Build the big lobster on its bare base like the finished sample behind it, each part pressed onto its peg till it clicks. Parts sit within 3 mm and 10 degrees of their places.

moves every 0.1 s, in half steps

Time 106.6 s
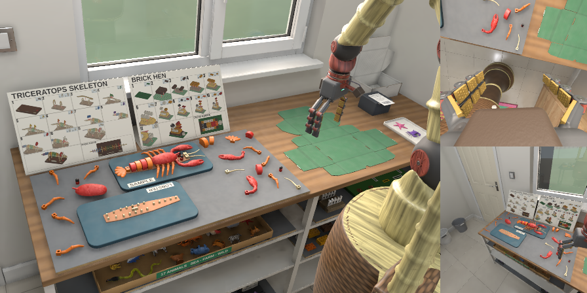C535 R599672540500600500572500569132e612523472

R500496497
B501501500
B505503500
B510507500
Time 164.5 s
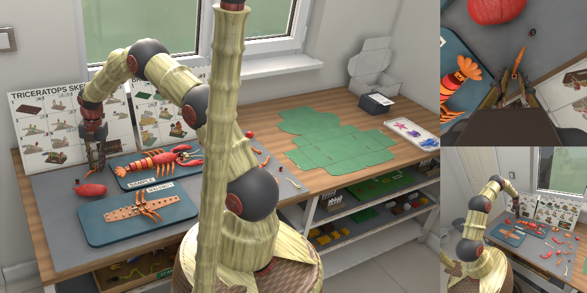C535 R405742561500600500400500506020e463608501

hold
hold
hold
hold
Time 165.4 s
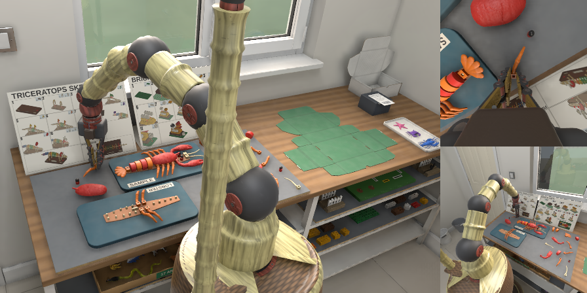C535 R404738561500600500400500506012e464605500

R511422491500512500500
R518430481500528500500
R528450468500544500500
R537474457497558500500
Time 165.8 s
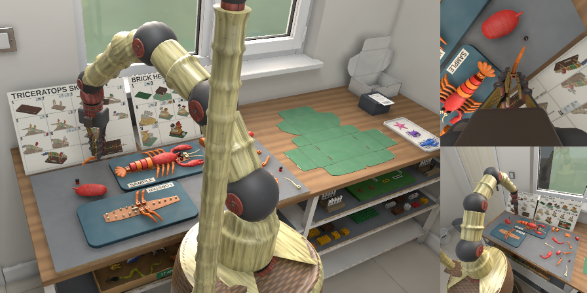C535 R408724557500600501403500526012e469594494

R542488453497566500500
R543498452499570498500
R542498451500570500500
R543498449500570500500
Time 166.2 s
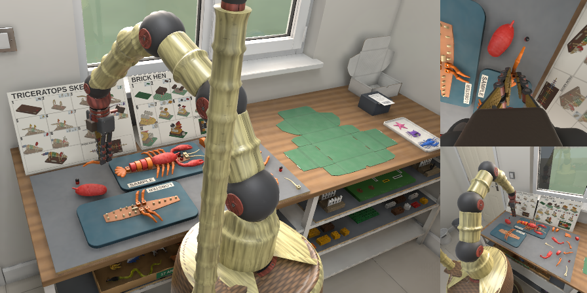C535 R416724546500600500428499570012e474586489

R543496449497570500500
R543496449497570500500
R545498451499570498500
R543498452500570500500
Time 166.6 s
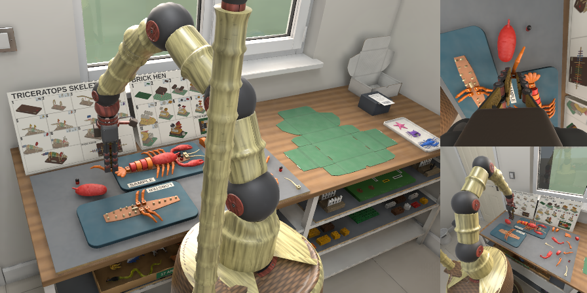C535 R425724535500600500473500596012e479579483

R542496451500570500500
R543496449499570498500
R543496449497570500500
R543498452498568501500
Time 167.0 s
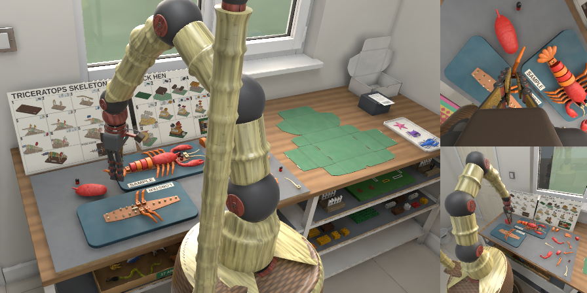C535 R434723524500600500526500597012e483574477

R543496452500568500500
R543498449499570498500
R542498451497568500500
R539498456498562501500
